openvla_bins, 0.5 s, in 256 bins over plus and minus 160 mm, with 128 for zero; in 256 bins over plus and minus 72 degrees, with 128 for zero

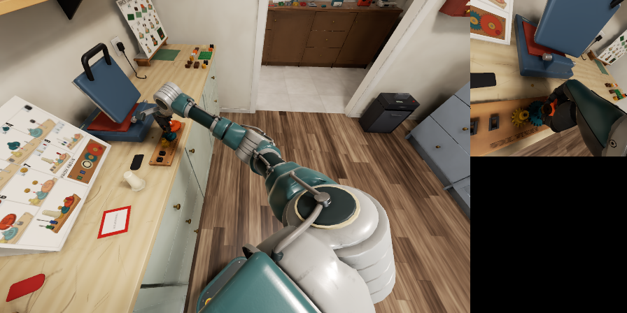R -300 -119 721, 0 61 79, -74 -53 41, 7, tips 14 32 124, 17 64 126, 6 44 69, -10 40 61, -21 40 55. Base. Camera 573, 0 -60 -80

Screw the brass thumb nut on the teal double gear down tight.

127 128 128 128 186 203 0 129 128 128 128 128 128 128 128 124 128 129 126 127 129 125 128 128 128
